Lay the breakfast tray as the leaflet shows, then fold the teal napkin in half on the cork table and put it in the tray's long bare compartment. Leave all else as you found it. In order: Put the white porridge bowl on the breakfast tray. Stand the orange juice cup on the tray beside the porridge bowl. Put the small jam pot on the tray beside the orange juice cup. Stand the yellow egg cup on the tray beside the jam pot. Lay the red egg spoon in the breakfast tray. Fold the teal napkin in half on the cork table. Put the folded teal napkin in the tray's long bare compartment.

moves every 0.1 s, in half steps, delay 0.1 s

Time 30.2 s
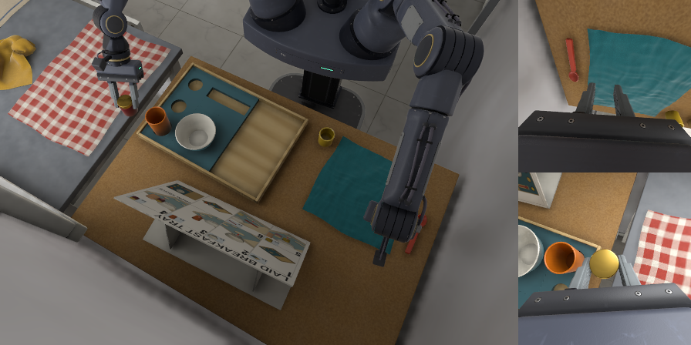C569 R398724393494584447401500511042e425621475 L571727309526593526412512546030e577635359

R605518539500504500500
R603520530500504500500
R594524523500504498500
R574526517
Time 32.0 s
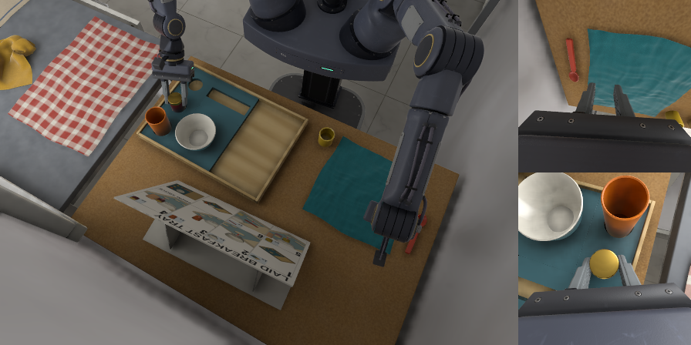C569 R427740403492585447401500515042e426619468 L571727309526593526412512546030e577636359

hold
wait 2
R502498502500500500514
hold
hold
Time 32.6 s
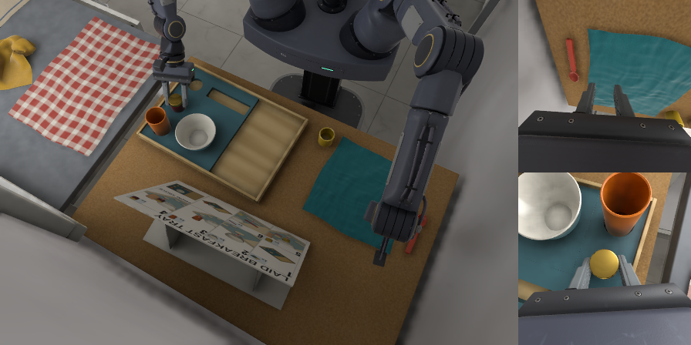C569 R427741403492585448401500515042e425620467 L571727309526593526412512546030e577635359

hold
hold
hold
R501492506 L506500497
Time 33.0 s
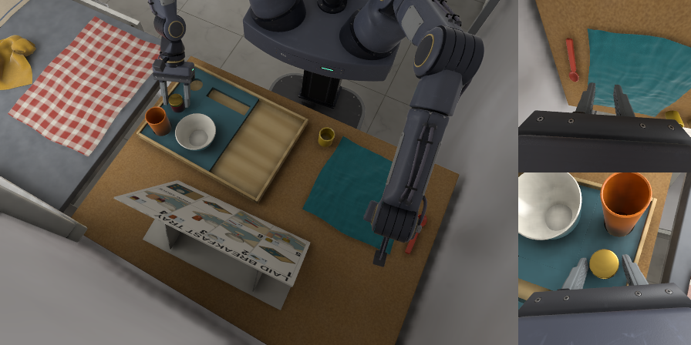C569 R427741403492585447401500515056e426620467 L571727309526593526412512546030e577635359

R503480514 L515504491502500498500
R508466519500500500519 L535512479501500496500
R514450522 L555520467503502493500
R526446509502498500500 L566526461503504493500
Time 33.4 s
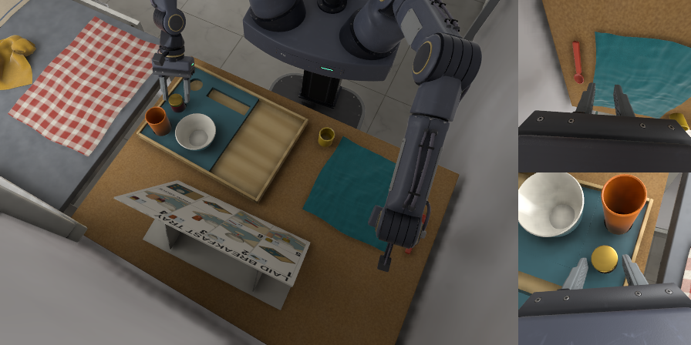C569 R427736405492585447401500515056e428617470 L576728305528592527412514546030e578638358

R542456486506496501500 L561530466503502493500
R555466467510494500500 L554530472501502494500
R562474460512494500500 L538526483
R563482466510494500500 L522518496
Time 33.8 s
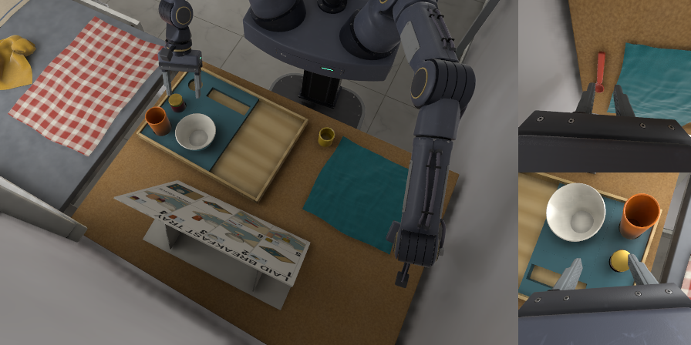C569 R436728402494587452401499512075e439607467 L588735298533590528414517548030e580650354

R565488466510494500500 L511514504
R571492466510492500500 L507510507
R579496465510492500500
R588498467512492500500
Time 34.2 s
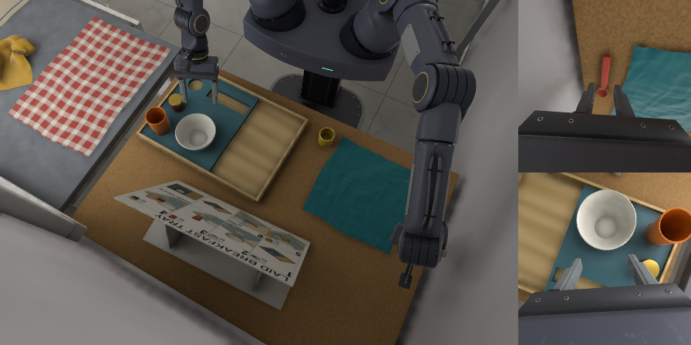C569 R450726395495591458400499508075e452601453 L590738299533590528414517548030e581652353

R597500464514490501500
R610498459516488501500
R615498460516490501500
R617498462514490499500
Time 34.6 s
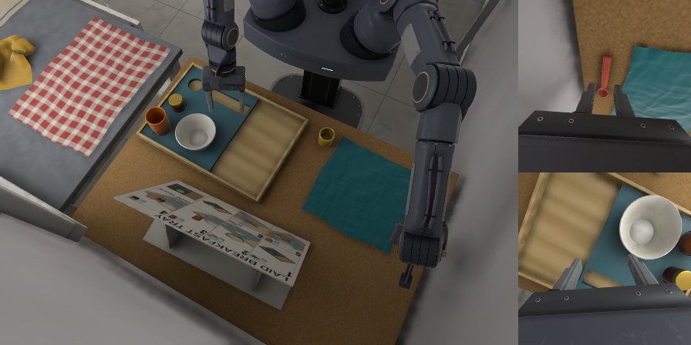C569 R470726387497595468400498501075e473598438 L590737299533590528414517548030e581652353

R616500466514488499500 L498498502
R616500468516488499500e620518476
R615500471516490501500e615522483
R617498472516490501500e602526489
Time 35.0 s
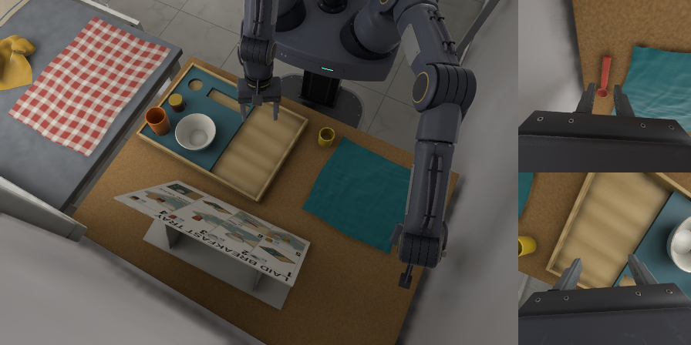C569 R494726380499598479400498494075e499600432 L590737298533590528414517548030e581652353

R613500475516490499500e586528492
R614500479516490499500
R617502484516490499500
R614506491514490499500
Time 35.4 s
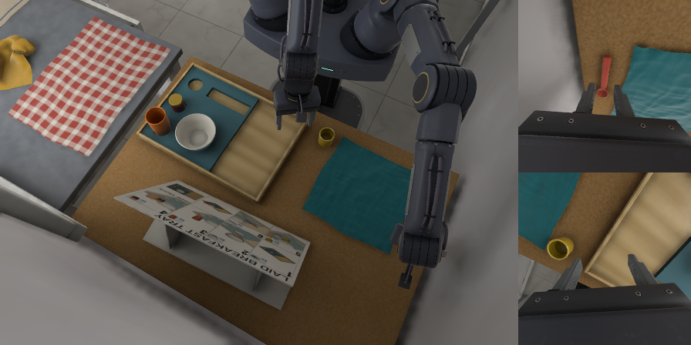C569 R517726375499600491401498487075e519606430 L590738298533590528414517548030e581652353

R608514498514490499500
R591522506512492498500
R554528506
R523528506502498498500
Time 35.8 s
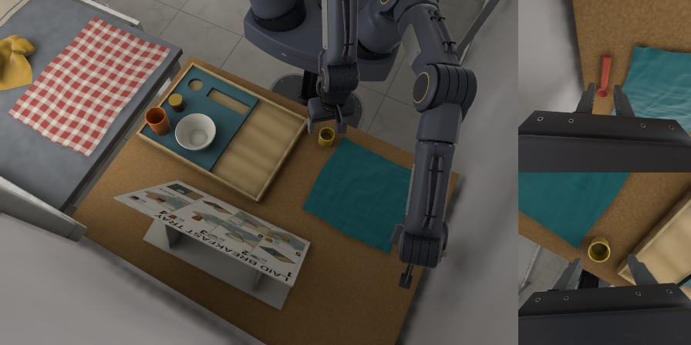C569 R538730375500600500402500481075e531613429 L590738298533590528414517548030e581652353

R505518503
hold
hold
hold
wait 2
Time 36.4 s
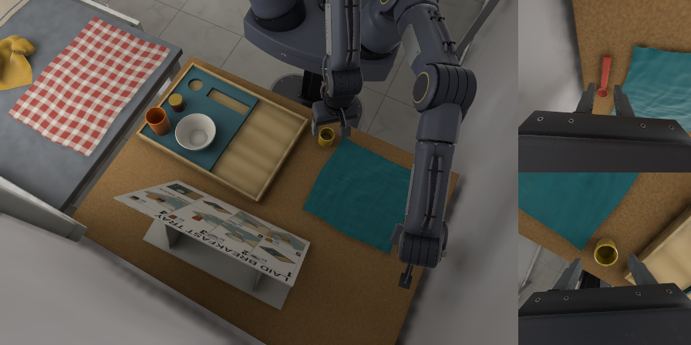C569 R539733375500600500402500480075e532616427 L590738298533590528414517548030e581652353

R496498503
hold
R496500503
hold
hold
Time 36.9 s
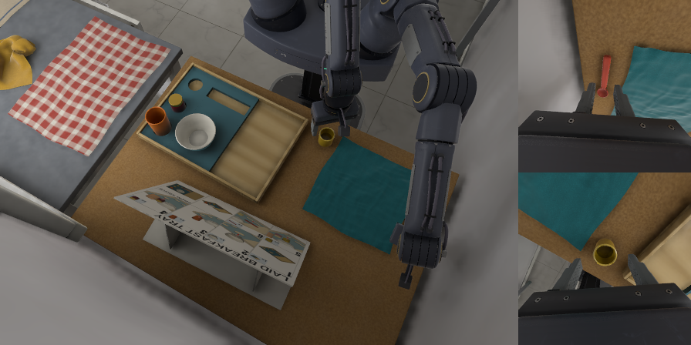C569 R539733375500600500402500480075e532616427 L590738298533590528414517548030e581652353

R498510502
R498524502500500502500
R498540502
R498546502
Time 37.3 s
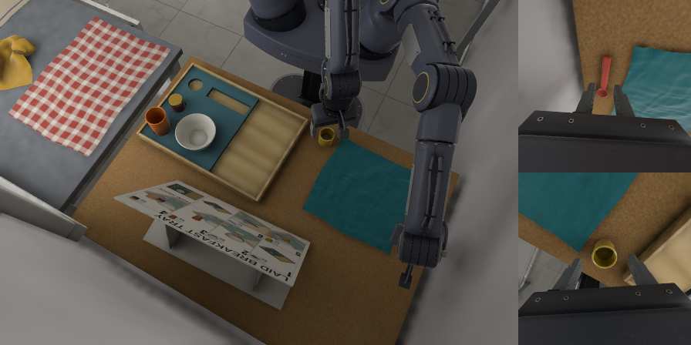C569 R539737375500600501402500480075e533617426 L590738298533590528414517548030e581652353

R498540502
R498528502
R500512502
hold
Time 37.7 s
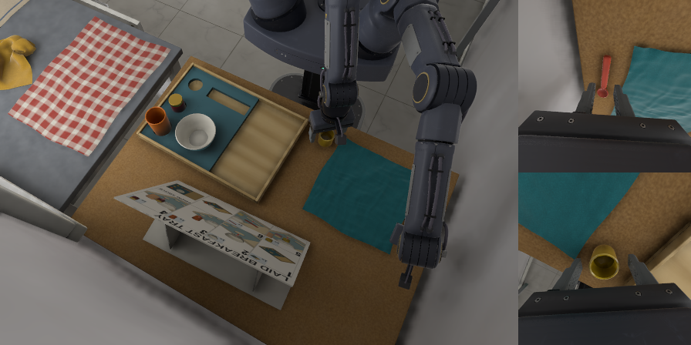C569 R539744375499600501402500480075e534622421 L590738298533590528414517548030e581652353

hold
R498498502500500500464
Re506504501
hold
hold
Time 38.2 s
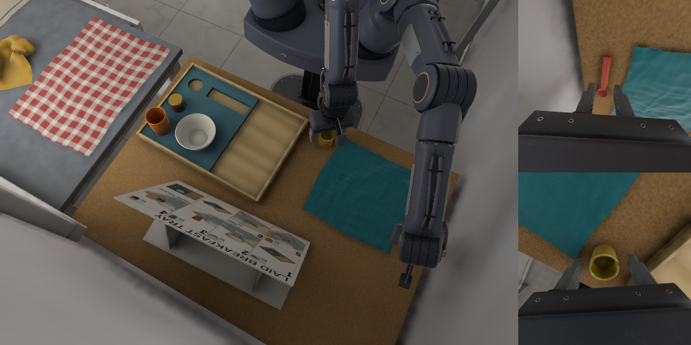C569 R539744375500600501402500481066e534622421 L590737298533590528414517548030e581652353

hold
hold
R498496500
R500486500498500500492
R498472502
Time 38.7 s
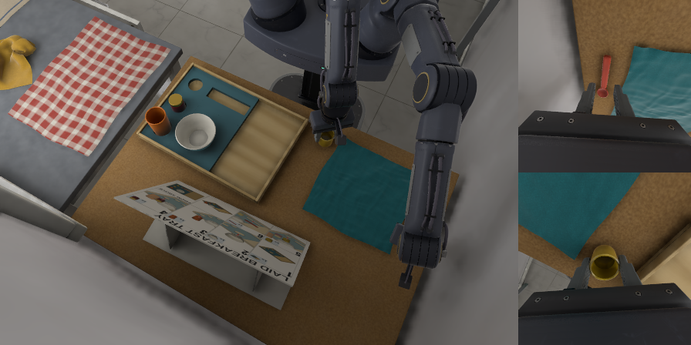C569 R539744375499600501402500480045e535623422 L590738298533590528414517548030e581652353

R493458507
R484450511
R459450522500502500500
R435456534500504500500
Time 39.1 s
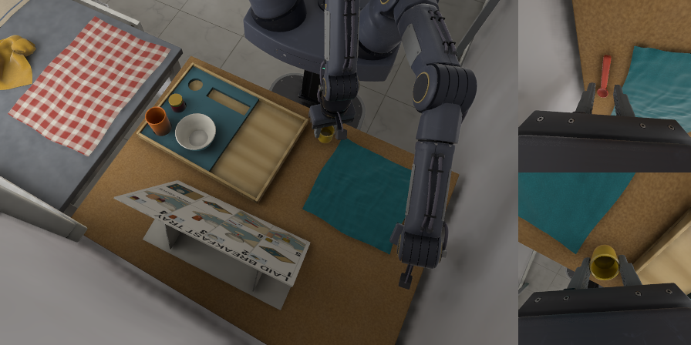C569 R537737376499600500402499480044e533617425 L590738298533590528414517548030e581652353

R415468544502506500500
R403474548
R398484552500504500500e443464513
R396492554500506500500
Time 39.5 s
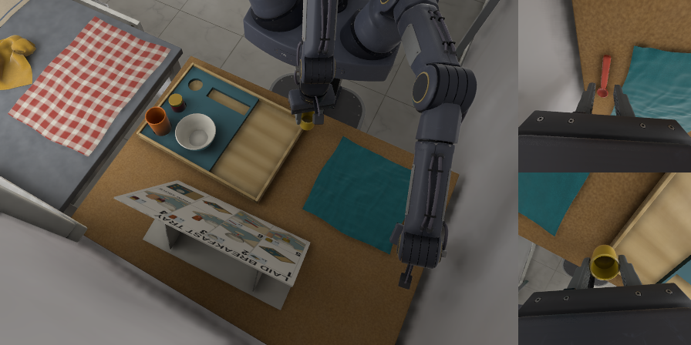C569 R522730383500600500401500483044e522608430 L590737298533590528414517548030e581652353

R396496554500506500500
R400498551500506502500
R398498554
R398498554500504502500
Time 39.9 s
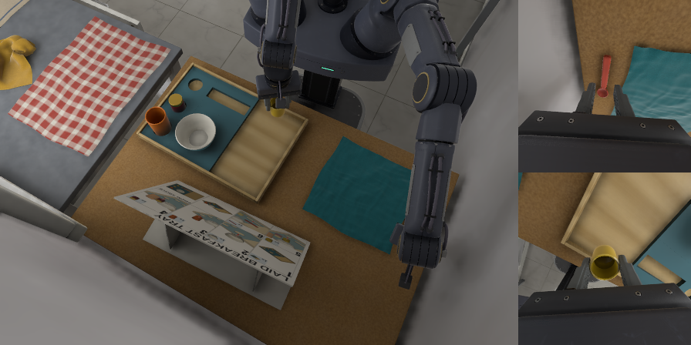C569 R501729394500600500401500487044e509602431 L590738298533590528414517548030e581652353

R396498554500506500500
R396498554500506500500
R398498554500506500500
R396498554
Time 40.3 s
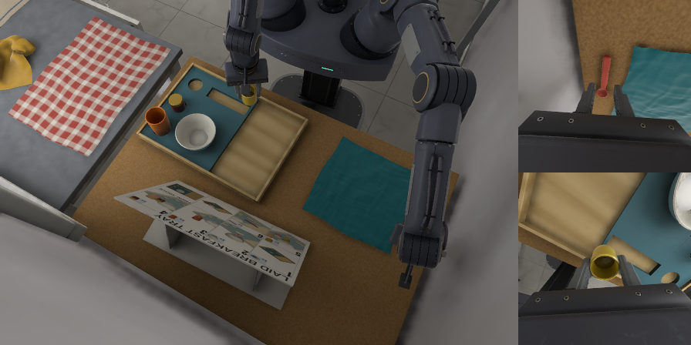C569 R480729404500600500400500491044e493598433 L590738298533590528414517548030e581652353

R396498554500506502500e433498521
R400498551500506502500e439500520
R400500551500506502500e435504520
R400506551500504500500e430508519
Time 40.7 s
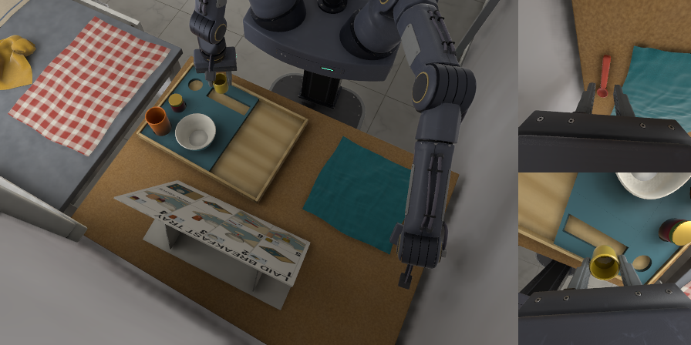C569 R459729414500600500400500495044e477597438 L590737298533590528414517548030e581652353

R413514545500504500500
R431520535500504500500 L498498502
R459526520
R483528509
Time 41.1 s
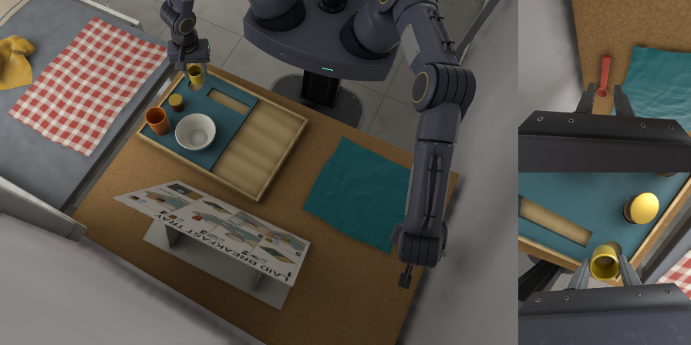C569 R441731423500600500400500498044e464600441 L589737299533590528414517548030e581652353

R497518505
hold
hold
hold
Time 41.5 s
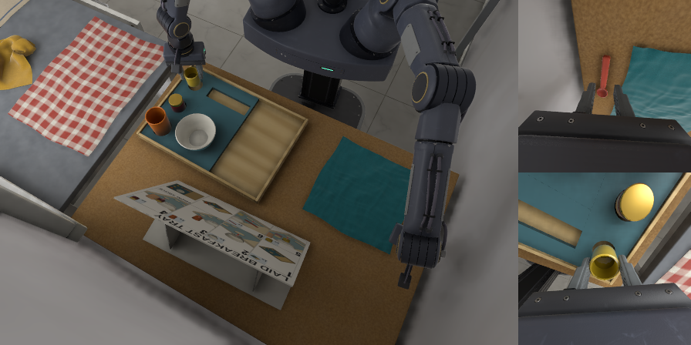C569 R438735424500600500400500498044e460603439 L589737299533590528414517548030e581652353

hold
hold
R502498500
hold
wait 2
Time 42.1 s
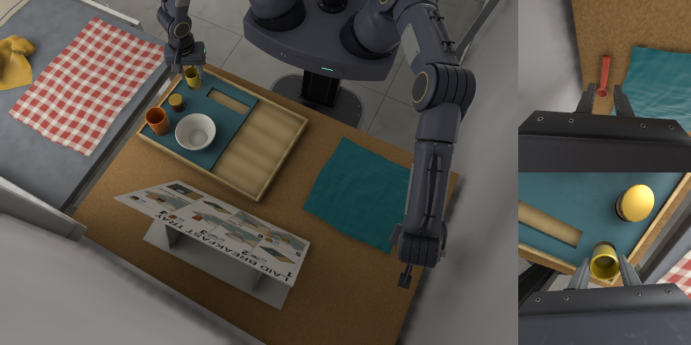C569 R439735424500600500400500498044e460602439 L589737299533590528414517548030e581652353

R503510504 L505510507
R503520504 L512522510500500498500
R501524504 L517534515502502498500
R500522502 L517540517
R500520502 L517536515
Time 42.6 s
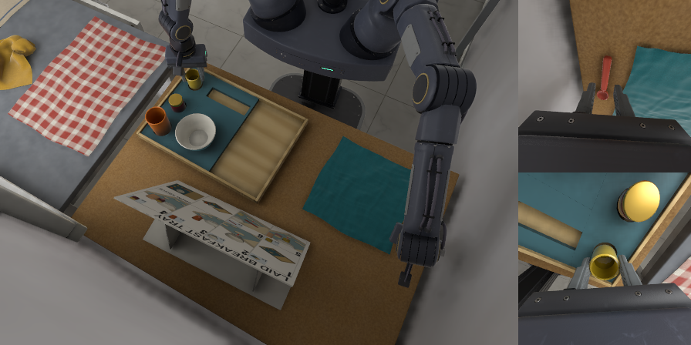C569 R439738424500600500400500498044e458605437 L591741300534590528414518549030e581653353

R500516502 L512524510
R498510502 L505512507
hold
R500500502 L500498502
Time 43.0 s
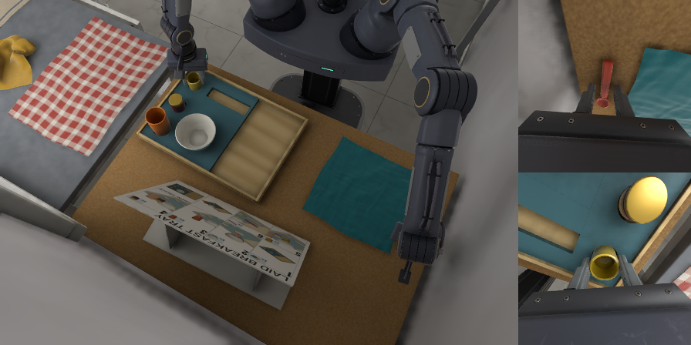C569 R439742424500600500400500498044e455607435 L594747302534590528415517549030e583654352

hold
R500500502500500500514 L500498502500500500479
hold
hold
hold
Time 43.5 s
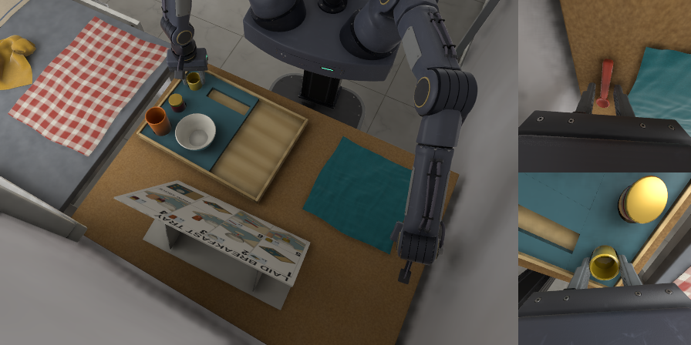C569 R439742424500600500400500498044e455607435 L594747302534590528415517549030e583654352

hold
hold
hold
hold
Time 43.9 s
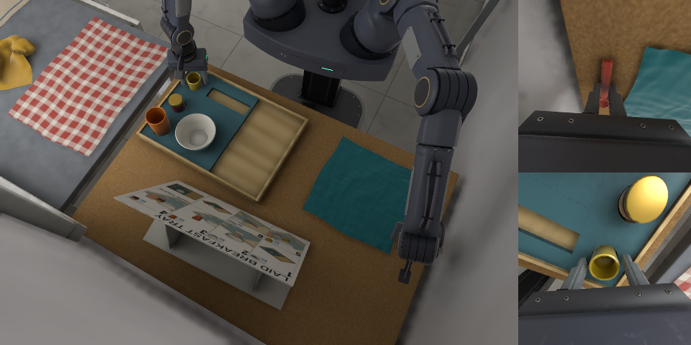C569 R439742425500600500400500498058e455607435 L594747302534590528415517549013e583654352

R500496502 L500496502
R500486502 L500484500498500500490
R500474500 L498470500
R503458495 L495456505
R506448489500498500487 L486450515500496502500
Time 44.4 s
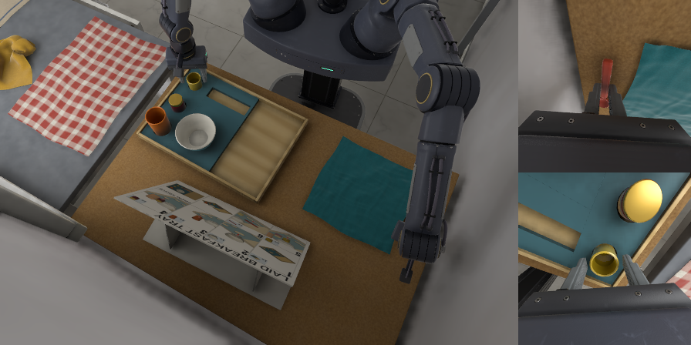C569 R439739424500600500400500498058e457605437 L593744302534590527415518549013e583652353

R512448465500492500500 L467444533498486502500
R519456439500486500500 L444446551498478502500
R525470418500480500500 L427456565500472502500
R531476405500476500500 L414466575501468504500
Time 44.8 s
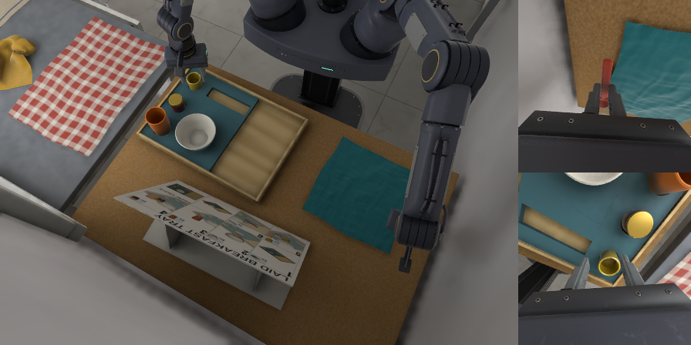C569 R442729415500600500400500491046e466600440 L585733309530591530410517540013e582641357

R534478398500476500500e541510460 L411480580501468504500
R532478400498476500500e537512459 L413490579499468504500
R532478398498476500500e531514460 L411498582499468506500
R534478398498476500500 L407498582499468506500
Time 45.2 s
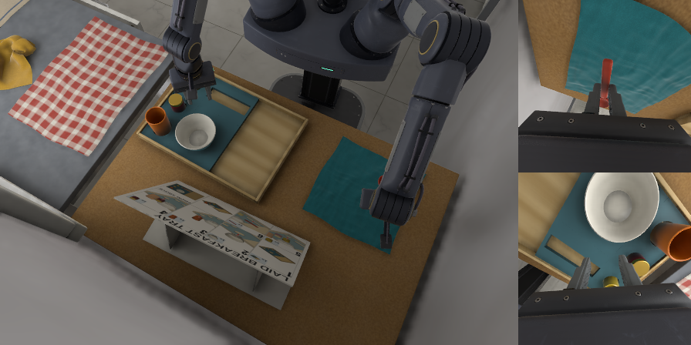C569 R448725395500600500403500474045e474601433 L567730325520592535403515518013e578630362

R534478398500476500500 L407500580501468504500e483476519
R532478400500476500500 L409498578501468504500
R529478405500478500500 L411498580499468504500
R527480416498480500500 L409498580499468504500
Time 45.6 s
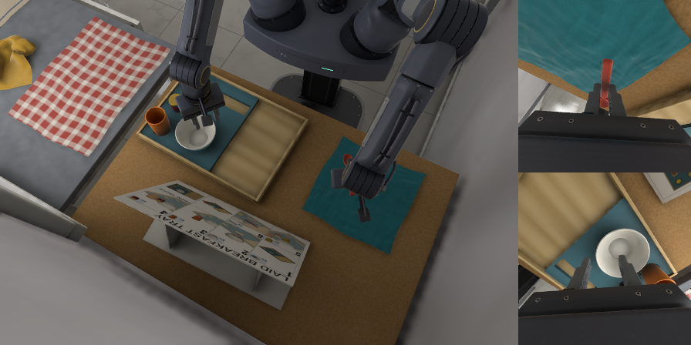C569 R455720373499600501409500458045e479605425 L548730341509592538401512496013e574624367

R521486437498484498500 L407498580499468504500
R511492463500490498500 L411498578499468506500
R505496483500496500500 L411498578499468506500
L411498578499468504500
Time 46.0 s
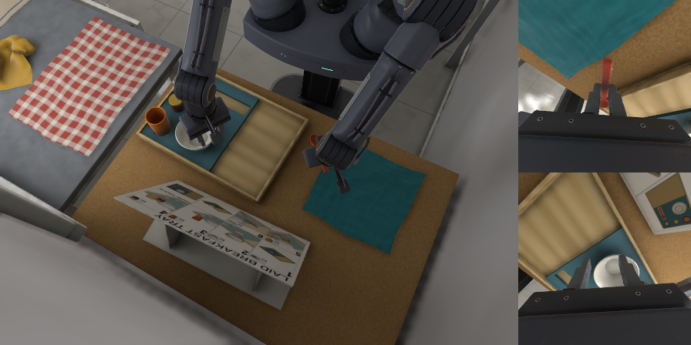C569 R459718362500600501414500449045e481609419 L529730357497593538404508473013e569618372

R500498502 L410498576499468504500
L409498578499468504500
L409500580501468504500
L411500578501468504500
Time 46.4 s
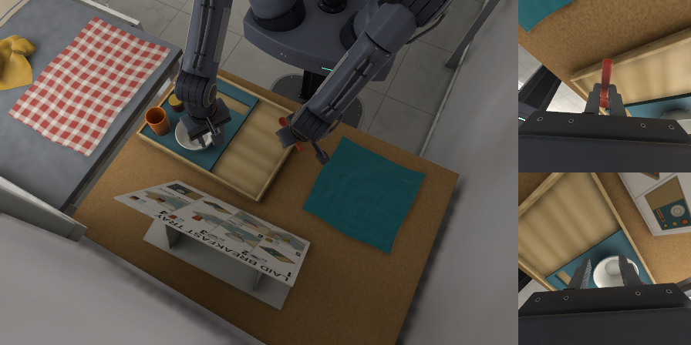C569 R459718361500600500414500449045e481610419 L511730372487593535413506452013e561615378

L410498576499468506500
L410496576497468507500
L413498577499470504500
L411502578499470504500
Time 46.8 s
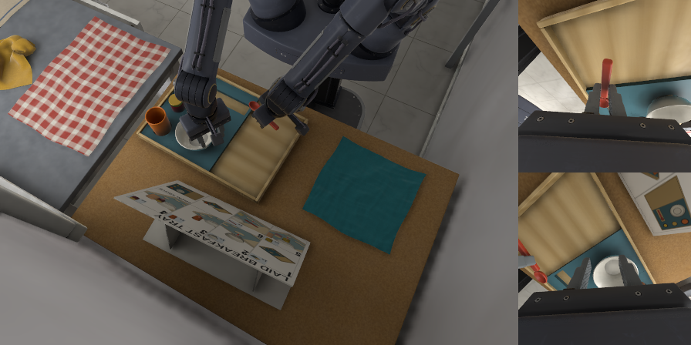C569 R459718361500600500414500449045e481610419 L492730388476592530426503433013e552613385

L412506573499468504500
L414512573499468504500
L428520562499474504500
L442528551499478504500
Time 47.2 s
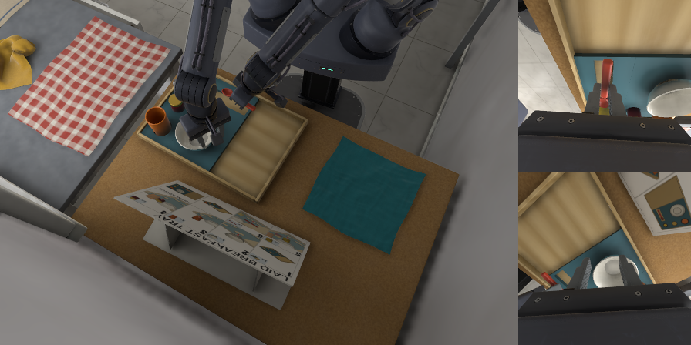C569 R459718361500600500414500449045e481610419 L474732402468592523442501419013e539614395

L465532529
L484530513
L498518502500500502500
hold
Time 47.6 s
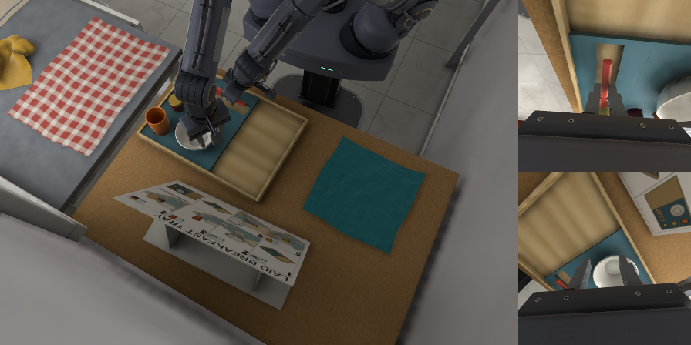C569 R459718361500600500414500449045e481610419 L467738408466592521448500415013e530618400

hold
L500498502
L500500502
L500508500
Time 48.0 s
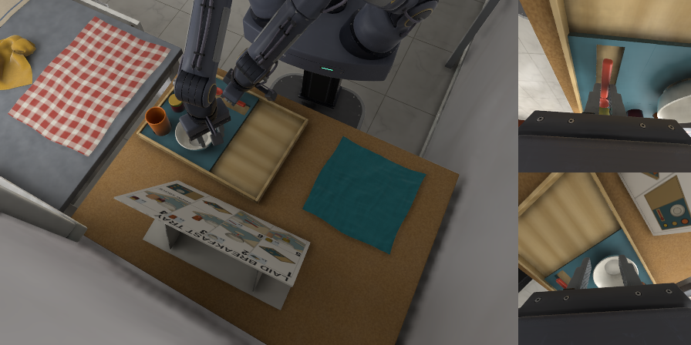C569 R459718361500600500414500449045e481610419 L467739408465591521448500414013e530619399

L498514500
L498518500500498500500
L500520502
L502518502500500500500
